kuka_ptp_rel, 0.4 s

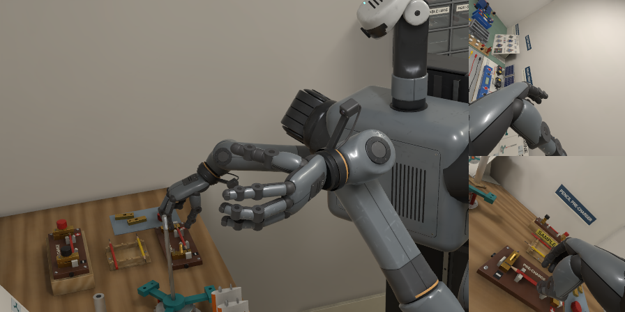R joints -56 2 57 122 68 -47 -30, 67 -631 849, 15 -16 -98, 80 -56 21, 27, tips 17 25 124, 25 68 125, 6 69 124, -13 40 67. L joints 41 14 -33 134 -12 -80 143, 527 -10 1339, 59 -79 17, -81 -55 23, 96, tips 17 13 122, 29 -106 123, 6 -107 125, -18 -107 121. Torso joints 669. Base. Camera 1266 659 1819, -68 -61 -41, -65 76 -6

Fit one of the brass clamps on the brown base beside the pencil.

R: PTP_REL {A1 19.24, A2 6.32, A3 4.20, A4 -9.80, A5 -42.99, A6 -11.38, A7 45.05}
R: GRIP(27.1)
L: PTP_REL {A1 -0.09, A2 0.03, A3 -0.04, A4 0.10, A5 -0.06, A6 0.01, A7 0.01}
